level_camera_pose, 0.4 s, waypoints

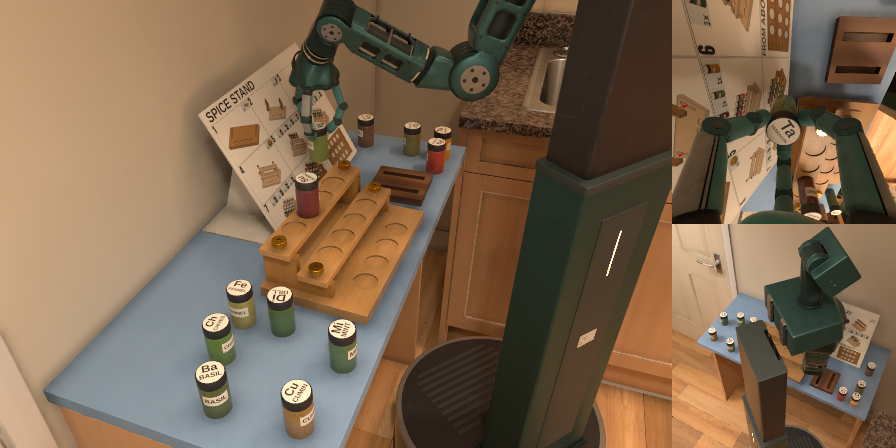R -53 513 1082, 1 100 0, 66 0 -75, 36, tips 0 -27 152, 22 13 152, -24 14 152. Base. Camera 680, -2 57 82, 100 3 0
R487628521501600500566500425036t500500500i500500500m500500500 B500500500

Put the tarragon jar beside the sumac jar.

R487622492500600500592500460022t500511496i486492494m514493494
